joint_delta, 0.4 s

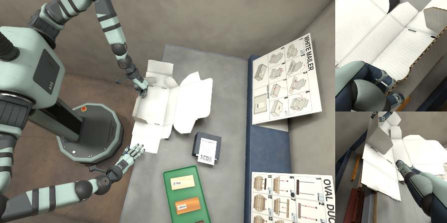R joints 136 71 16 107 12 -21 -104, 462 -305 863, 11 15 -98, 58 79 19, 25, tips 47 87 63, 23 120 82, 4 129 85, -15 120 84. L joints 125 14 31 115 14 15 -13, 478 53 855, -15 -17 -97, -95 28 9, 0, tips 14 -34 103, 19 -44 103, 2 -44 104, -10 -42 101. Torso joints 697. Base. Camera 600 -412 1744, 3 38 -92, 100 4 5

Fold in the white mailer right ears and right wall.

R521513489557511548504501t500500500i500500500m499500500r499503496 L516536476546488519475500t501474487i498510495m502510494r501503499 B500500500
